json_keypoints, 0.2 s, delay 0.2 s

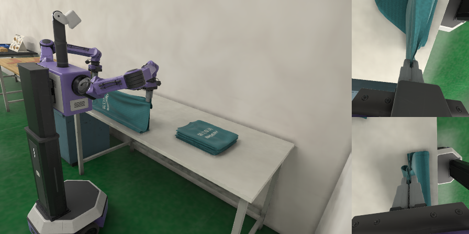R 436 -330 215, -6 -1 -100, -100 -2 6, 7. L 424 278 215, -6 0 -100, -100 -2 6, 5. Base. Camera -569 -1343 696, 73 56 -38, 64 -77 9
{"right": {"points": [443.4, -329.4, 335.2, 449.4, -330.0, 214.6, 423.0, -330.5, 216.2]}, "left": {"points": [431.9, 278.6, 334.5, 411.9, 278.0, 215.5, 436.7, 278.4, 213.9]}, "base": [0.0, 0.0, 0.000]}

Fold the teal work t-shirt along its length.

{"right": {"points": [473.1, -329.6, 303.3, 477.0, -330.1, 182.7, 450.9, -330.6, 184.7]}, "left": {"points": [461.4, 278.5, 301.7, 441.3, 277.7, 183.0, 461.2, 278.0, 181.3]}}
